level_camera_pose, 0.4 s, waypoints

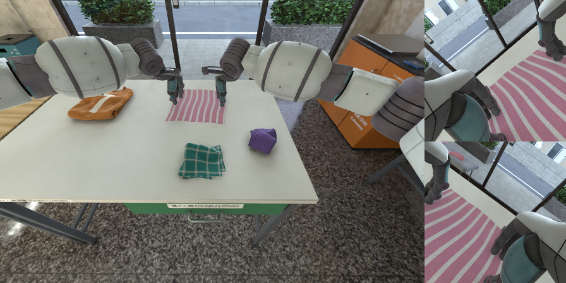R 42 429 650, -1 100 -1, -8 1 100, 40, tips 21 28 153, 30 88 155, 6 88 155. L -165 431 665, 0 100 2, -23 2 -97, 35, tips 22 -29 153, 30 -82 154, 6 -86 154. Base. Head 0 48. Camera 1271, 0 74 67, 100 0 0
R511607413499600499492501600040t500500500i500500500m500500500 L459608416500600502477502403035t500500500i500500500m500500500 B500500500 E500500

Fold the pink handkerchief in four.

R510609414499600500493500600040i500499500 L459610417500600502478502402040t500501501i501494501m500497500
